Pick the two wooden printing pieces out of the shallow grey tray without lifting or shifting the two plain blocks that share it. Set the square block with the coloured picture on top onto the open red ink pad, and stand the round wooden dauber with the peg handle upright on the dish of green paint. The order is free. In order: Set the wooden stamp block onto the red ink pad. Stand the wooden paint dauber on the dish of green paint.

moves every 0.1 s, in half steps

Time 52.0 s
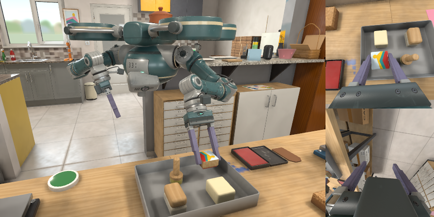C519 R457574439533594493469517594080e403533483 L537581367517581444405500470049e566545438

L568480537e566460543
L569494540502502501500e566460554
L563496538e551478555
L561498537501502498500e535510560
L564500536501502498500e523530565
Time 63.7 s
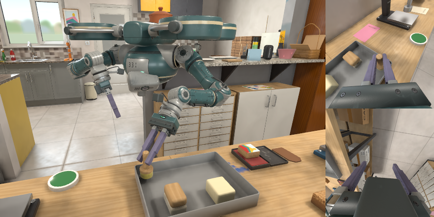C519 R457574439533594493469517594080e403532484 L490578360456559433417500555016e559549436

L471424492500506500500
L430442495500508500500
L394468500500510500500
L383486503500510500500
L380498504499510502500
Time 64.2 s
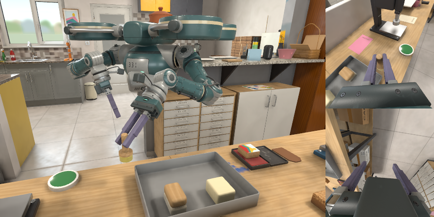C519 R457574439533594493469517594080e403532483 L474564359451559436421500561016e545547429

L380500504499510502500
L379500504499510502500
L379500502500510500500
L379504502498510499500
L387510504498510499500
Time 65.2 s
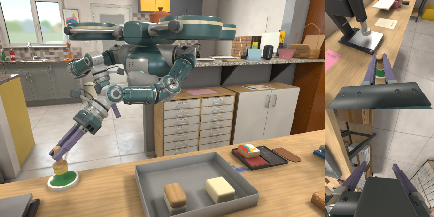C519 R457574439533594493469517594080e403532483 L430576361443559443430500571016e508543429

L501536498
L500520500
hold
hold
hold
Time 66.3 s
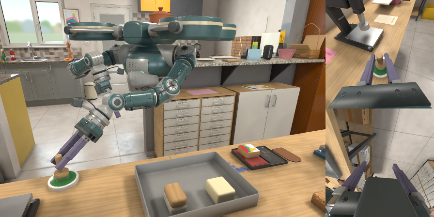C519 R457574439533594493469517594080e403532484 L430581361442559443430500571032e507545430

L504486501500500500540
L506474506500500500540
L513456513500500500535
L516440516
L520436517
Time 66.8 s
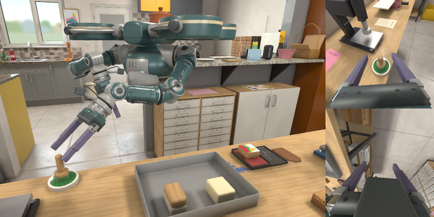C519 R457574439533594493469517594080e403532484 L432573363443559443430500571072e512545429

L516440516
L512452515
L509462510
L506478506
hold
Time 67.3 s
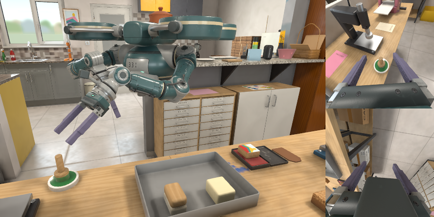C519 R457574439533594493469517594080e403532484 L435562366442559443430500571080e516543426

hold
hold
hold
hold
hold
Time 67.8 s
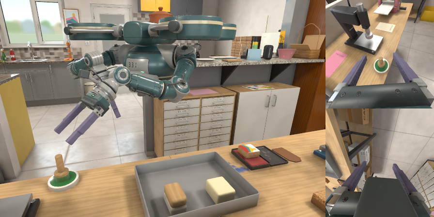C519 R457574439533594493469517594080e403532484 L435562366442559443430500571080e516543426

hold
hold
hold
hold
hold
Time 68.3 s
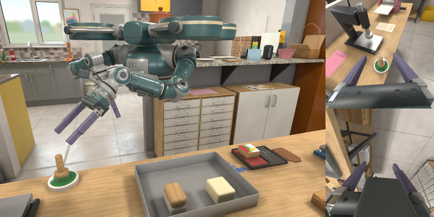C519 R457574439533594493469517594080e403532484 L435562366442559443430500571080e516543426

done
